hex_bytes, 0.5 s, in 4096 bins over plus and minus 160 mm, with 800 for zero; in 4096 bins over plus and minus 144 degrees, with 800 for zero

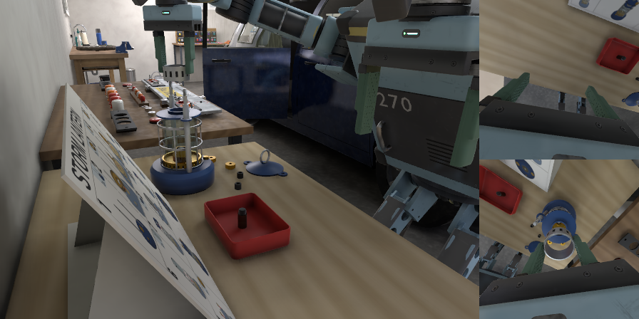R -137 78 746, 0 100 1, -94 0 34, 55. L 184 111 355, 0 100 0, -48 0 88, 110. Base. Camera 349, 0 36 93, 100 0 0

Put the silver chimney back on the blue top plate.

80A7FD8B380080080097D800800800800800800000800800800
